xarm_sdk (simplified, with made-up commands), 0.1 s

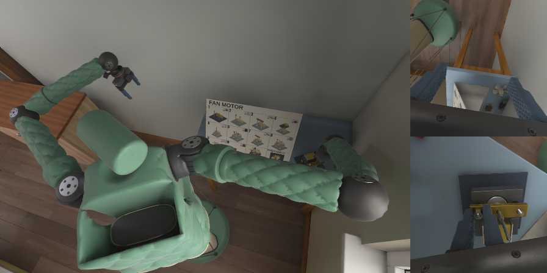R 21 -856 93, 0 0 -100, -17 99 0, 14. L 622 8 383, -12 -17 -98, 82 -58 0, 90. Base. Camera -312 -313 1296, 49 1 -87, -24 -96 -15
right.set_servo_cartesian([21.5, -856.3, 92.9, 179.9, -0.1, -170.1])
right.set_gripper_position(109)
left.set_servo_cartesian([622.0, 8.0, 382.9, 179.9, 11.9, 54.8])
left.set_gripper_position(693)
base.move(0.0, 0.0, 0.0)

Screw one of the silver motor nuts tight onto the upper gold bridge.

right.set_servo_cartesian([22.1, -856.7, 93.1, 179.8, -0.1, -142.2])
left.set_servo_cartesian([622.1, 7.9, 382.9, 179.9, 11.8, 54.8])
base.move(0.0, -0.1, 0.0)
